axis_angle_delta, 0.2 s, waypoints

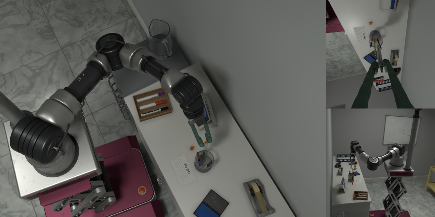R 549 -137 293, 11 -43 -90, 99 14 6, 14. Camera 330 -436 1561, 9 35 -93, 94 -35 -4

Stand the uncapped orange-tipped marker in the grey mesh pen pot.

position: 2.2 -1.6 -1.7; rotation: -0.71 0.37 0.60 5.8; gripper: 0.9
